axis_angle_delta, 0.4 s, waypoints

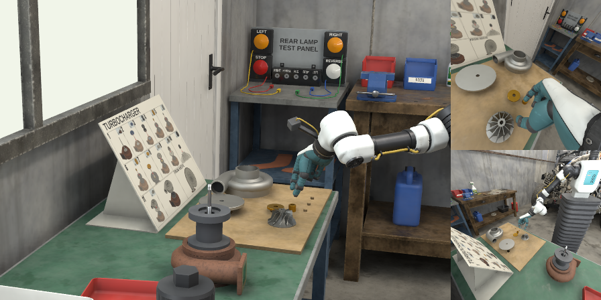R 354 -555 91, 32 -7 -94, -20 -98 1, 21, tips 15 21 125, 16 72 126, 6 43 74, -10 41 65, -21 39 59. Base. Camera 1022 1155 655, -26 -93 -25, -96 27 2

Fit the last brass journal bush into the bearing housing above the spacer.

position: -4.8 -4.5 -1.4; rotation: 0.02 -0.12 -0.99 6.4; gripper: 2.1; thumb: 0.0 0.0 0.0; index: 0.0 0.0 0.0; middle: 0.0 0.0 0.0; little: 0.0 0.0 0.0
base: 0.0 0.0 0.0
